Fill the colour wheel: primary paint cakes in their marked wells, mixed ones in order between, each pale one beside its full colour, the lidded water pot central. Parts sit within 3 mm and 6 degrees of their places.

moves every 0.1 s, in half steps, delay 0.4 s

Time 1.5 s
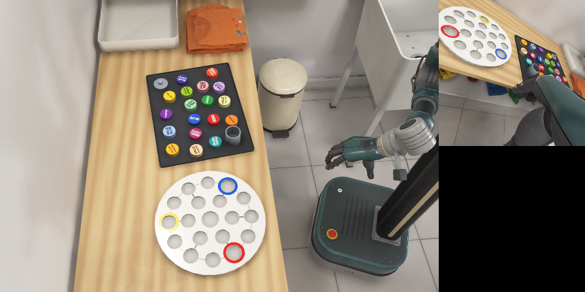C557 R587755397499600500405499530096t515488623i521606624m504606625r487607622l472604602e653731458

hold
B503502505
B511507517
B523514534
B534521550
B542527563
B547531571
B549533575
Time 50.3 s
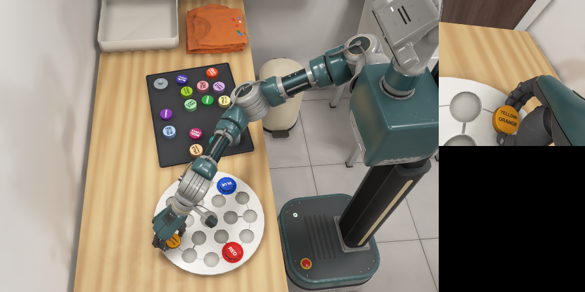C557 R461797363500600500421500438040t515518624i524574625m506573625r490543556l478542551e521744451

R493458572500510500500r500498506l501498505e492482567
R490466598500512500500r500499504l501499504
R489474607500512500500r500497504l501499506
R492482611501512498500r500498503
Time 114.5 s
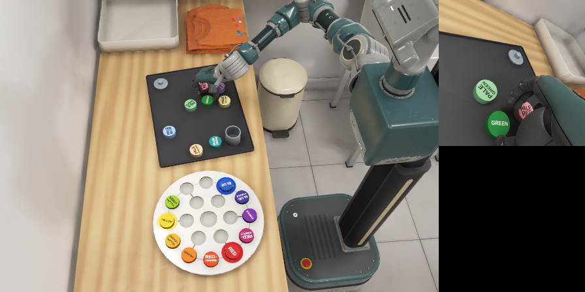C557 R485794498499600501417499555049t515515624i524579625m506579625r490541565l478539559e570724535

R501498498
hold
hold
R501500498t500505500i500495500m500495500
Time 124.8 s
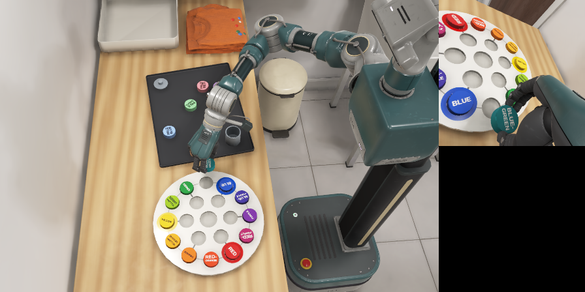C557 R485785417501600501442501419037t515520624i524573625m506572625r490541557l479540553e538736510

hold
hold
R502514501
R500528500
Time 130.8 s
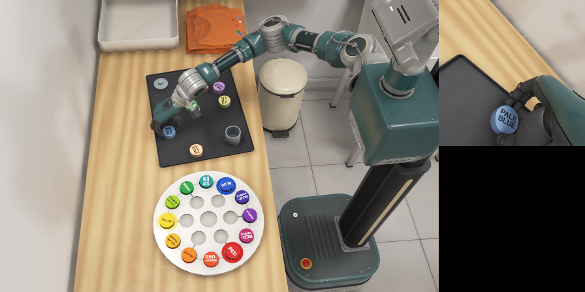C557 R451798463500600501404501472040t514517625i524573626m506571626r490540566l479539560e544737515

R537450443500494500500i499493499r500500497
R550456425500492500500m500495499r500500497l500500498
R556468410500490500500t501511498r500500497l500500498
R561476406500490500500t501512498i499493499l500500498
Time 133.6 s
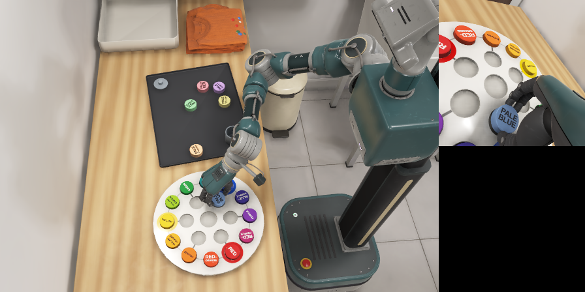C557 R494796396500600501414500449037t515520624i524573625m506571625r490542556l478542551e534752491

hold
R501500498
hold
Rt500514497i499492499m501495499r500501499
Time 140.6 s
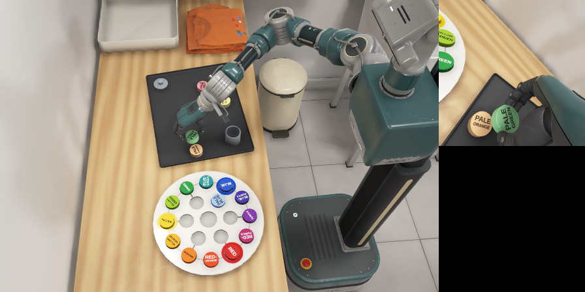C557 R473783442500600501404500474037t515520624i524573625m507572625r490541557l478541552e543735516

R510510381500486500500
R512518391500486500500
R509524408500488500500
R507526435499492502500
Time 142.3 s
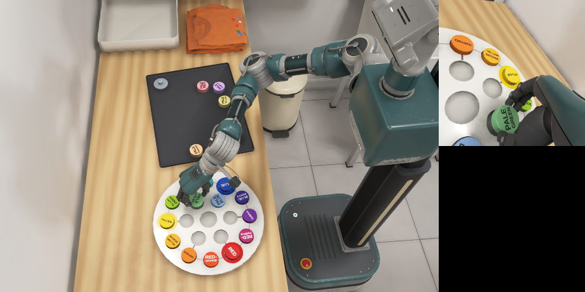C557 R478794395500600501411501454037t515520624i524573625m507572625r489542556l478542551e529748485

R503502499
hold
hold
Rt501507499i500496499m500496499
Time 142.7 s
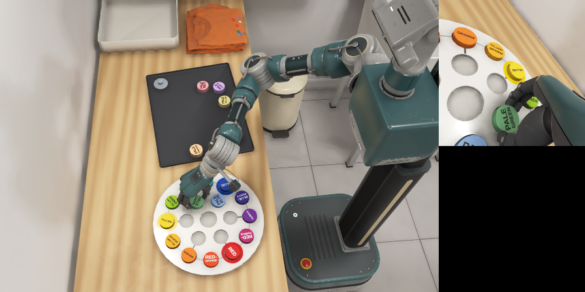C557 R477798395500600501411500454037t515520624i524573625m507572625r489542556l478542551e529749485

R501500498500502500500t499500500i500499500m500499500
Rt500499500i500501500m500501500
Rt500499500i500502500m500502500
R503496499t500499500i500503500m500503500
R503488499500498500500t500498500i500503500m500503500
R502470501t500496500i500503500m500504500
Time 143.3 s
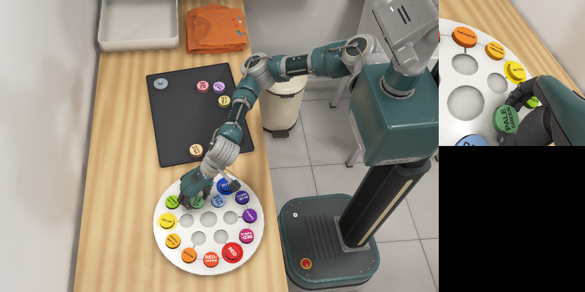C557 R478798395500600501411500455039t515518624i524573625m507572625r489542556l478542551e529749485

R500454507500500500500t500497500m500504500r500500503l501499503
R500446532500504500500t500499500r500499504l500499503
R499446562500508500500m500501500r501497505l501498506
R498456589502514501500r500499505
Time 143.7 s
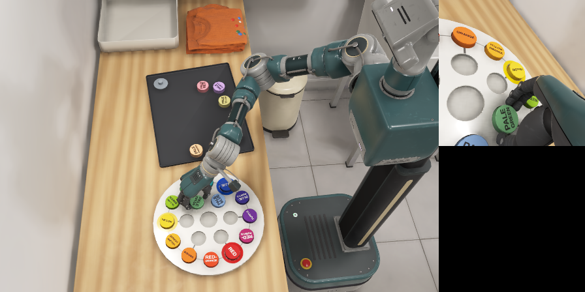C557 R478796395500600501411501454044t515517624i524576625m507576625r489542556l478542551e529748485

R497466602502516501500r500500504l500500503e529468579
R497482609500516500500r500501503l500500502e538470582
R496490611500516500500r500500502e545472581
R496506611500516500500r500500502l501500501e553478577
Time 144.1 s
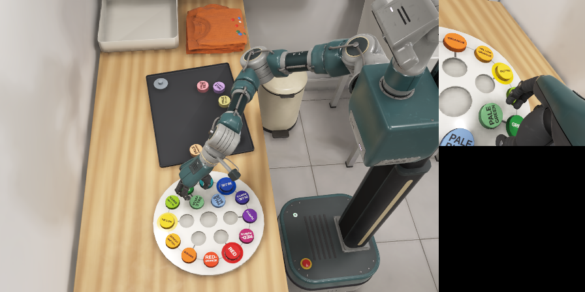C557 R477786404500600500409500458048t515515624i524578625m507579625r490540561l478540556e531744494

R495514605500514500500l501500501
R498526589501512498500
R499532566502510501500
R500532539502506501500
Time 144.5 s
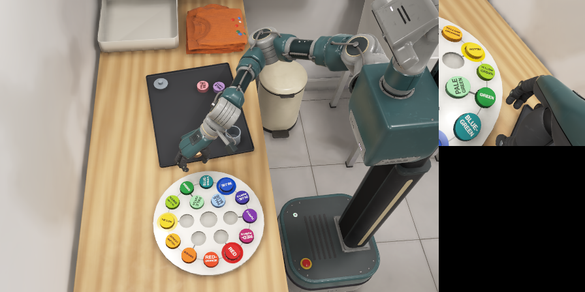C557 R476783426500600500405500469048t515515624i524578625m507579625r490540565l478539558e539738510

R502526517
R501514503
hold
hold
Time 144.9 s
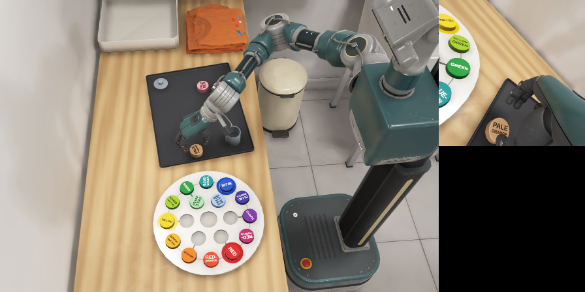C557 R475788443499600501403500476048t515515624i524578625m507579625r490540566l479539559e547737518

R503498499
hold
hold
R504516498
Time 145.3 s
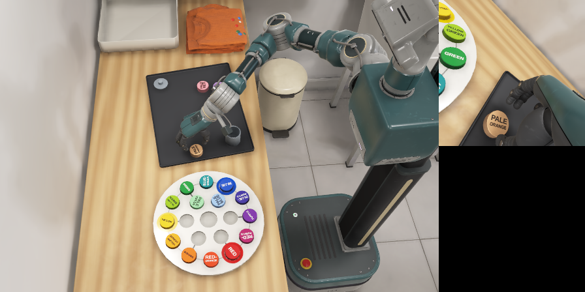C557 R475791444500600501403500476048t515515624i524578625m507579625r490540566l479539559e548737518

R504534498
R504540498
R501528498
hold
R503504499
hold
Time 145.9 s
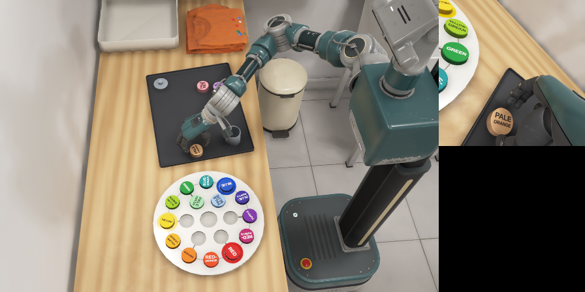C557 R475796444500600501403500477048t515515624i524578625m507579625r490540566l479539559e548739517

hold
Rt500505500i500495500m500495500
R501500498500502500500
R501502498t500505500i500495500m500495500
Rt500499500i499500500m500495500
R502502497t500499500m500495500
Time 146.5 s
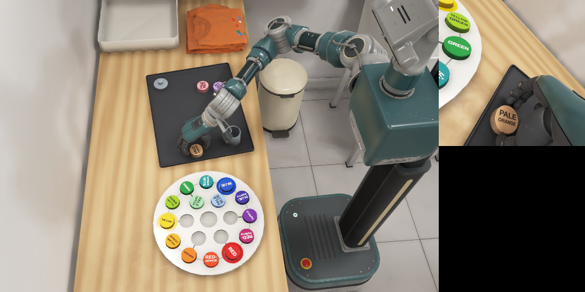C557 R475798444500600501403500477048t515515624i524578625m507579625r490540566l479539559e549740517

R504500498t500502500i500498500m500499500
R504484498t501510499i500496500m500499499r500500499l500500499
R503464495500498500500t501511498i500495499m500499499r500500497l500500497
R502450476t501508499i499496499m500497499
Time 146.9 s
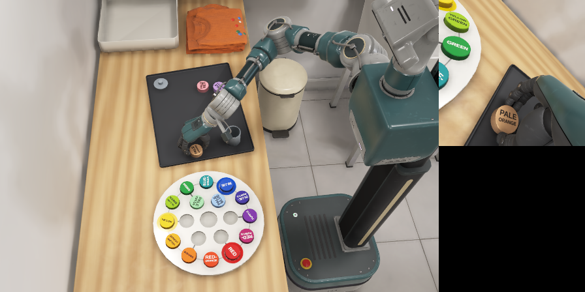C557 R475798444500600501403500477041t515517625i524574625m507572626r490540566l479539559e548740517

R503448451t500508499i499495499m500496499r500500497l501500497e470492480
R505454422t501509498i499494499m499495498r500500497e455504458
R505462404t501510498l501501498e448514442
R509472392t501511498i500493499m500495499r500500497l500500498e445522427
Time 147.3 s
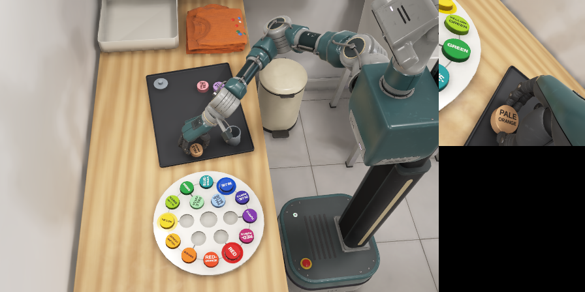C557 R476795444500600501403500477038t515520624i524574625m507573625r490540564l479539557e547739517

R508478389l500500498e447522419
R507484391t500512498m500495499r500501497l500500498e450520414
R507486391i499493499l500501498e454518411
R508492389t501512498r500501498e459516407
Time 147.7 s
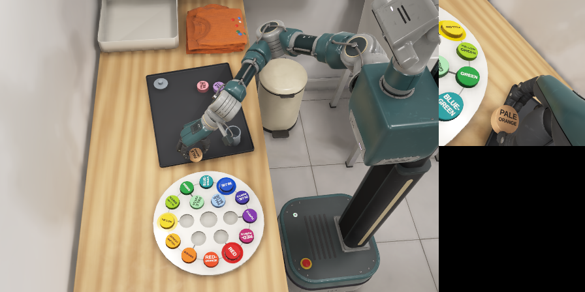C557 R476786428500600501403500476038t515520624i523573625m506572625r490540561l479540555e537741506

R508494389m500494499r500501498l500501499e464512403
R506498388t502513498l500501499e469510401
R508502389r499501499e476508401
R508508389m500494498r499502499e483508400
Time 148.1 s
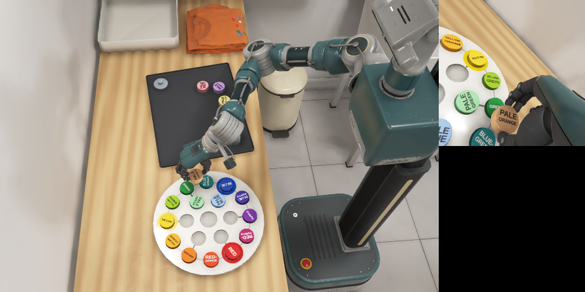C557 R477783406500600501403500477037t514520624i524573625m506572625r490541558l479541552e528745488

R508514394t501514498i499492499e490506402
R506522409r500501500e496508415
R505526427t501515497i499492498e503508435
R504526456
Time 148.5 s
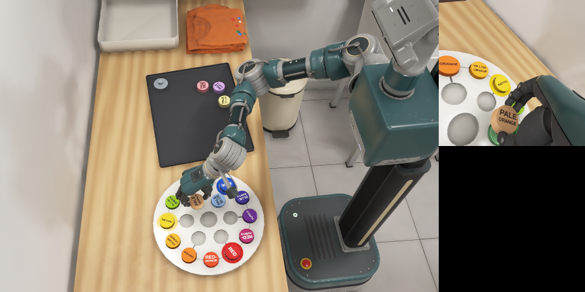C557 R479783384500600501403500476037t515520624i524573626m506572626r490542556l478542551e523747468

R504522477
R501512494
hold
R502500501
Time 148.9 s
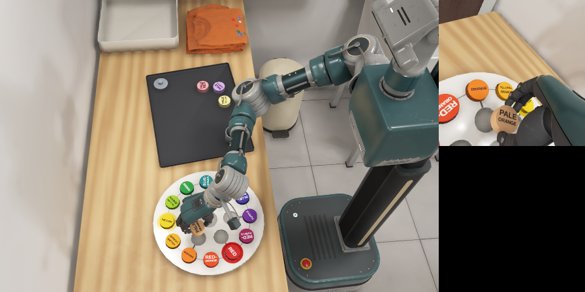C557 R480788367500600501403500476037t515520624i524572625m506571625r490543556l478542551e523748453

hold
hold
hold
R502512501
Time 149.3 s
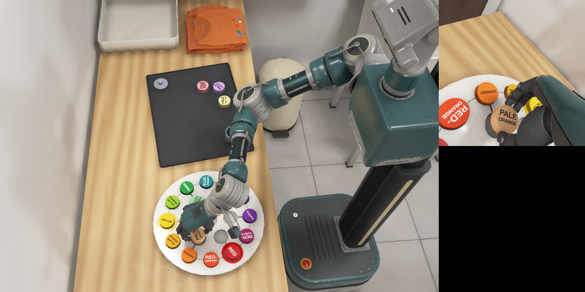C557 R480790365500600501403500476037t515520624i524573625m506571625r490543556l478542551e523749453

R503526502
R503532502
R503526499
R503520499
R503516499
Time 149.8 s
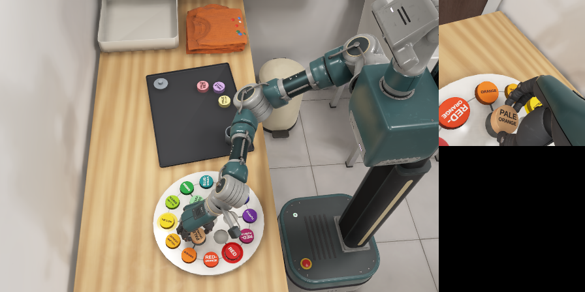C557 R480793366500600501403500476037t515520624i524573625m506571625r490543556l478542551e524750453

R501508498
hold
hold
Rt501511498i499494499m500495499
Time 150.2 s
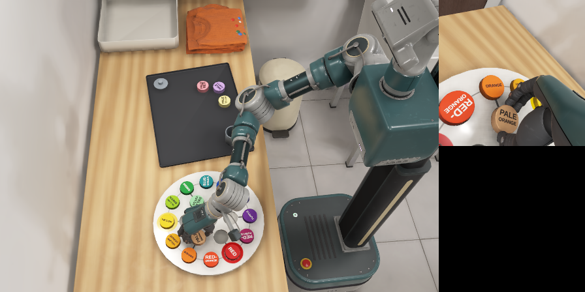C557 R480797366500600501403500476037t515520624i524573625m506572625r490543556l478542551e525752453

Rt500504500i500498500m500498500
Rt500499500i500501500m500501500
R503500499t500499500i500501500m500501500
R503496499t500498500i500502500m500502500
R503488499t500498500i500502500m500503500
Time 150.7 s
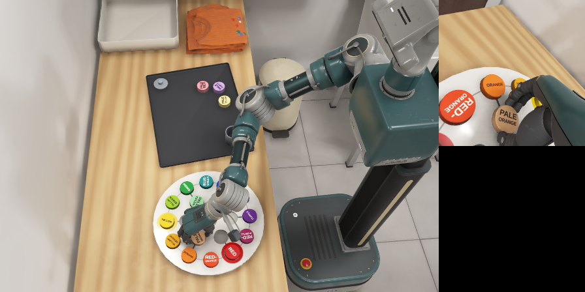C557 R480797366500600501403500476037t515520624i524573625m506571625r490543556l478542551e525752453

R502470504t500496500i500504500m500506500r500499501l500499501
R501458514500502500500t500498500r500500503
R502456545500508500500m500503500r500499504l501498505e489484540
R502462577500514500500r500497505l501499504e494488566
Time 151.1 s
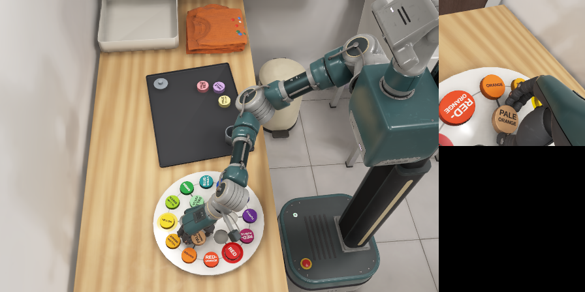C557 R480797366500600501403500476042t515517624i524575625m506574626r490543556l478542551e525752453

R502470605500516500500r500498506e503494587
R501476614500518500500l501499503e512496592
R502484617500520500500r500501503e518496593
R503486615500520500500r500500502l500499502e522494591
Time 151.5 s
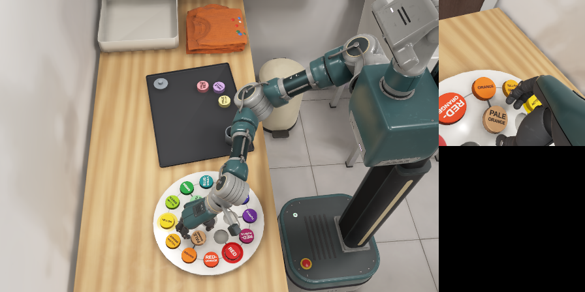C557 R480790371500600501402500480048t515515624i524578625m506579626r490542559l478540554e523749460

R503488615501520498500l500500502e526492591
R500488616501520498500e530488589
R500492616503520499500e535486587
R502494617502520501500e540482587
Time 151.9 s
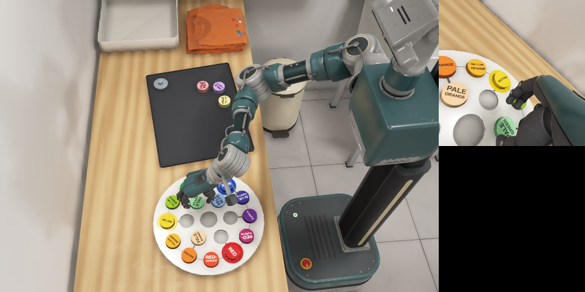C557 R480785394499600500400499493048t515515624i524578625m506579626r490541565l479539558e527749479

R503494615500520500500
R502494617500520500500
R500494616501518498500
R502498617503518499500
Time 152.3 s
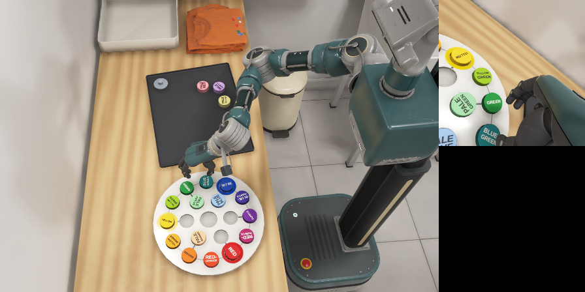C557 R480783418500600501400500506048t515515624i524578625m506579626r490540566l479539559e534746497

R502498617502520501500e556462571
R503500615502520501500e559456571
R500500616500520500500
R500502616500520500500
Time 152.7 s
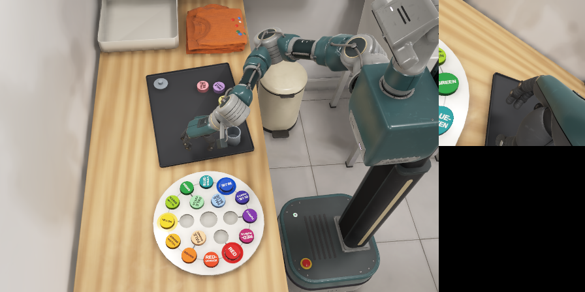C557 R480783442500600500402500520048t515515624i524578625m506579626r490540566l479539559e544741513

R500502616500520500500
R502504617500520500500
R502506617500520500500
R502508617502520501500
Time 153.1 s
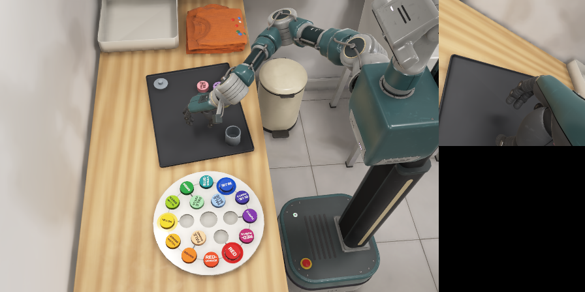C557 R480783465500600500406500533048t515515624i524578625m506579626r490540566l479539559e556732526

R501512614503520499500
R501514611500518500500
R502518598500516500500
R503520580502514501500
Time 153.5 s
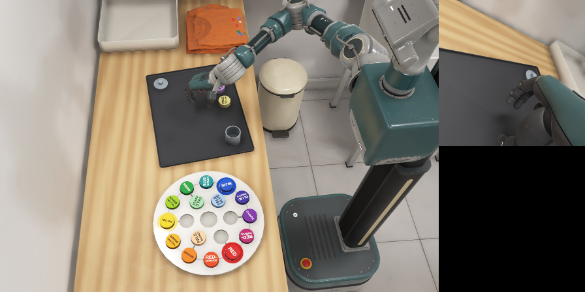C557 R480784489500600500411500546048t515515624i524578625m506579626r490540566l479539559e566724534

R503522548
R502520524500504500500
R502512508500502500500
hold
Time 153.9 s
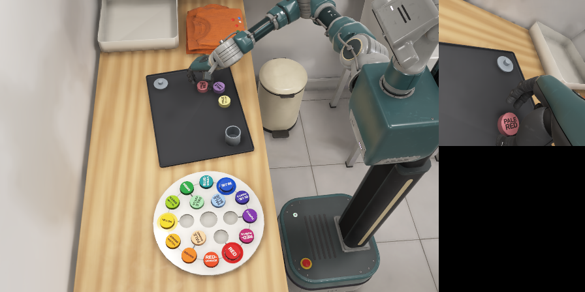C557 R480788511500600500417500556048t515515624i524578625m506579626r490540566l479539559e572718537

R502498497
hold
hold
hold
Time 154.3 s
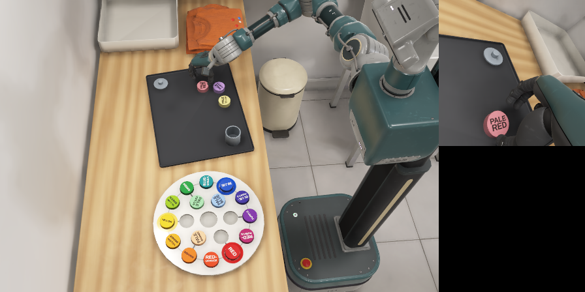C557 R480791516500600500419500559048t515515624i524578625m506579626r490540566l479539559e573718537

R504518498
R504534498
R505540499
R503528499
hold
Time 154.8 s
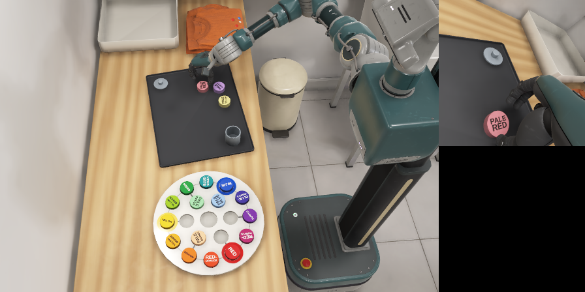C557 R480791516500600500419500559048t515515624i524578625m506579626r490540566l479539559e573719537

hold
hold
R503500499
hold
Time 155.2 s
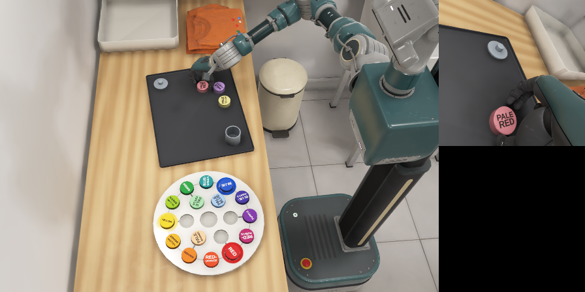C557 R480798516500600501419500559048t515515624i524578625m506579626r490540566l479539559e572721536

Rt500505500i499495500m500495500
hold
R501500498500502500500t500505500i500495500m500494500
R501502498t500505500i500495500m500494500
R501502498t500499500i500499500m500494500
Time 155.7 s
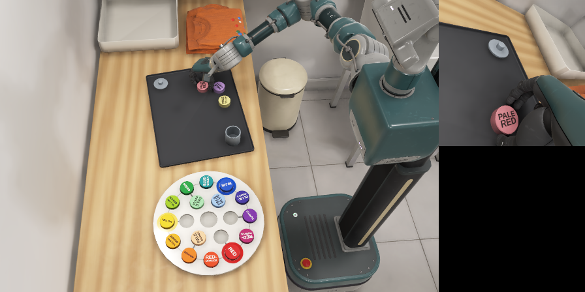C557 R480798516500600501419500559046t515516625i524577625m506578626r490540566l479539559e572721536

Rt501504499i500498499m500499499
R504492498t501510498i499496499m500497498r500500498l500501499
R504472498500498500500t502515497i499495499m500496498r500500497l501500497
R504456481500494500500t501511499m500496499l501501497
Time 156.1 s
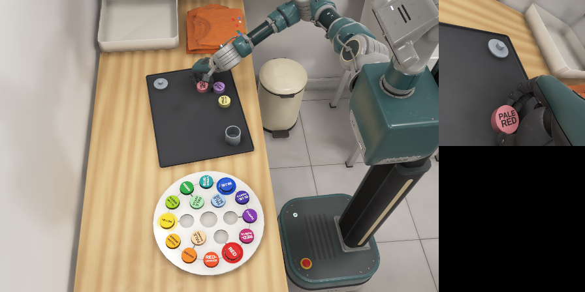C557 R480799516500600500420500560039t514518625i524573625m506571626r490540566l479539559e572722536

R506452450500488500500r500500497
R509458420500482500500m500495499r500500497l501500498e489492498
R513466397500476500500l500500498e482502495
R516472384500474500500t501511498i500494499r500500497l500500498
R517480378500472500500t501513497i500493499m500494498l500500498
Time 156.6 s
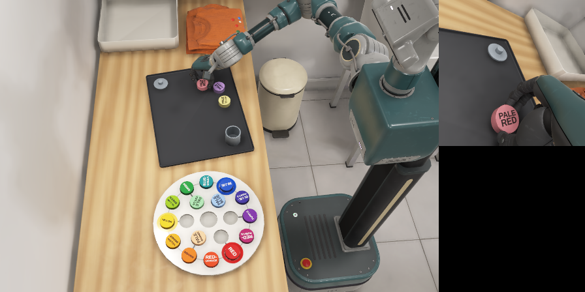C557 R481792512500600500417500556038t515520624i524573625m506572625r490540563l479540556e572720537

R514482379500472500500r500501497l500501498
R514486379500472500500l500501498
R514488379500472500500
R514490379500470500500r500501499l500501499
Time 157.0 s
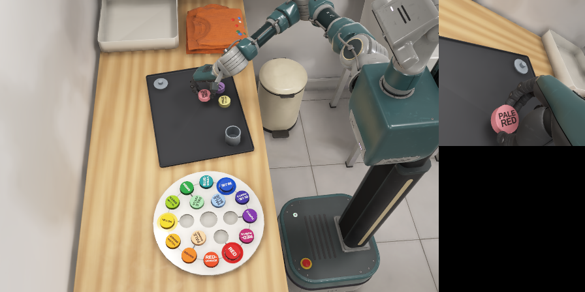C557 R483787490500600501409500541037t515520624i524573625m506572625r490540559l479540554e568722535

R515490377500470500500
R514492379500472500500e448538454
R516494380500472500500t500512498r499501499
R516494380500472500500
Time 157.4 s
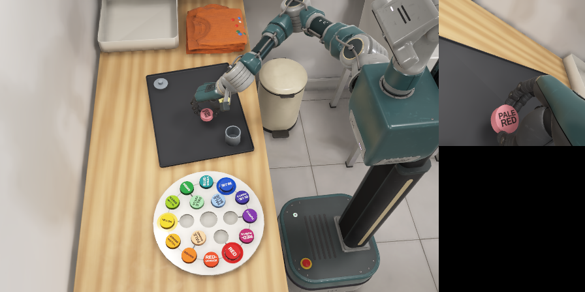C557 R486784466500600501403500522037t515520624i524573625m506572625r490541557l478541552e559731528

R517496378497472501500
R515496377497472501500
R514498379500472500500e445528427
R514498379500472500500e445522422
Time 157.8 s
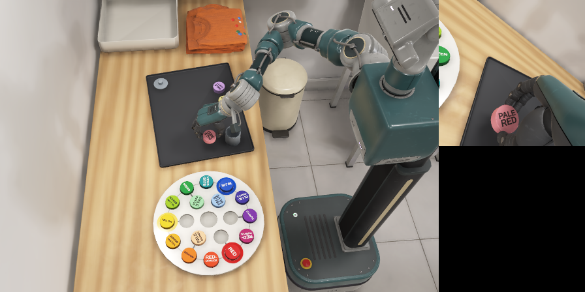C557 R488783442500600501400500503037t514520624i524573625m506572625r490542556l478542551e548740517

R514500379500472500500e452520419
R516502380500472500500e458520416
R516504380500472500500e462516414
R514506379500472500500e465512413
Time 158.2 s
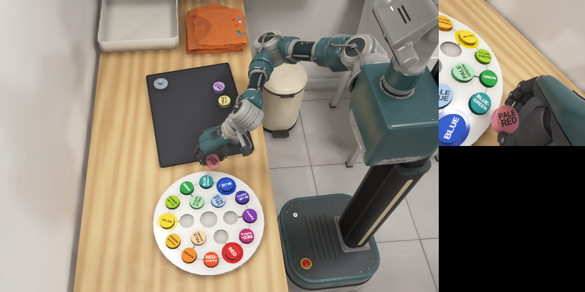C557 R491783418500600501401500483037t514520624i524573625m506572625r490542556l478542551e537746502

R514508379497472501500t502513498e470510411
R514512379497472501500t502515497e476508410
R514516391500474500500
R513518406500478500500i498492498
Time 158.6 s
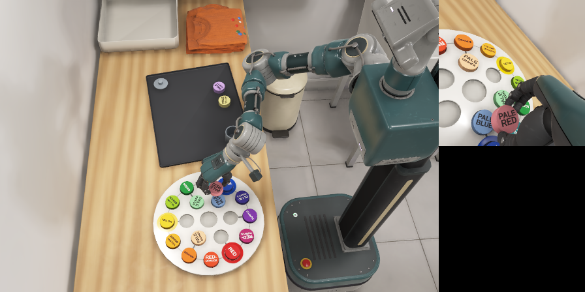C557 R493784394500600501407501464037t514520624i524573625m506572625r490542556l478542551e529749484

R511522433499484502500
R507520460499490502500
R505516484
R501508494
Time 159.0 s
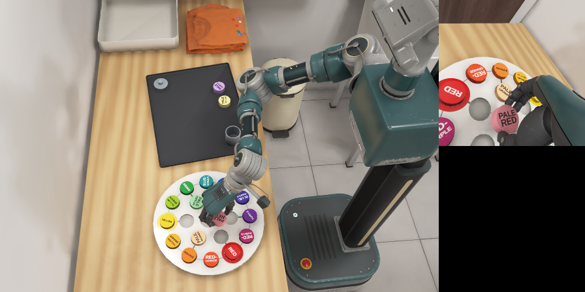C557 R496787372500600501415501448037t515520624i524573625m506572625r490542556l478542551e525751467

hold
hold
hold
R503514502
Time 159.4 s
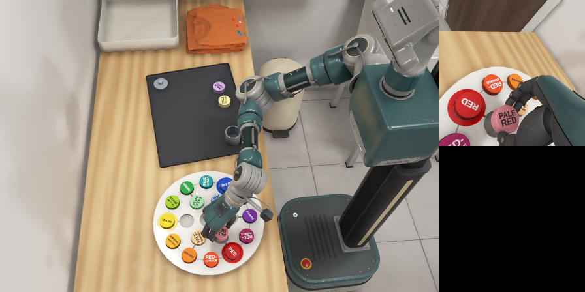C557 R496790367499600501417500444037t515520624i523573625m506572625r490542556l478542551e526752463

R503528502
R503532502
R503524499
R503520499
R503516499
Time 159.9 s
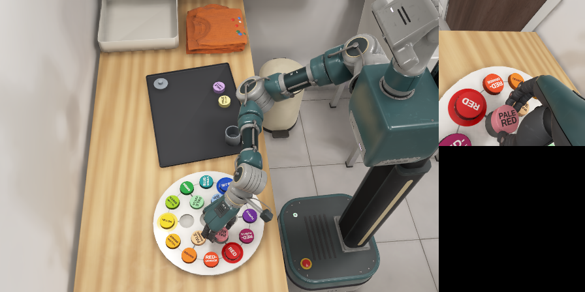C557 R497793367499600501417500444037t515520624i523573625m506572625r490542556l478542551e527753463

R503510499
hold
hold
hold
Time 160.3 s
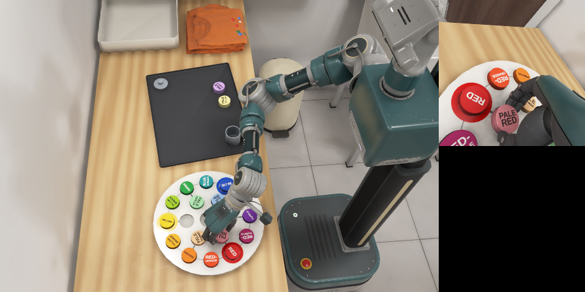C557 R497797367499600501417500444037t515520624i523573625m506572625r490542556l478542551e528755464

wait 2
Rt500507499i500496500m500497499
Rt500501500i500499500m500499500
Rt500499500i500501500m500501500
R502500497t500498500i500502500m500502500
R501494498t500498500i500502500m500502500
